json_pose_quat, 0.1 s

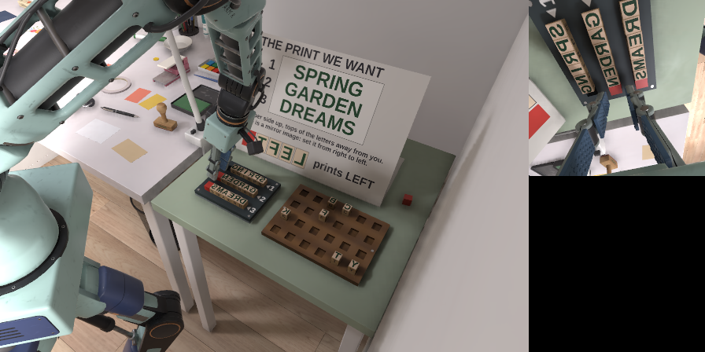R 338 292 51, -21 22 -95, -71 -70 0, 28. Base. Camera 316 -364 673, 14 69 -71, 98 -21 -1
{"arm": {"position": [0.338, 0.292, 0.051], "rotation": [0.060, -0.912, 0.380, 0.142], "gripper": 0.028}, "base": [0.000, 0.000, 0.000]}

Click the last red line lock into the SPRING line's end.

{"arm": {"position": [0.339, 0.289, 0.067], "rotation": [0.060, -0.901, 0.407, 0.138]}}
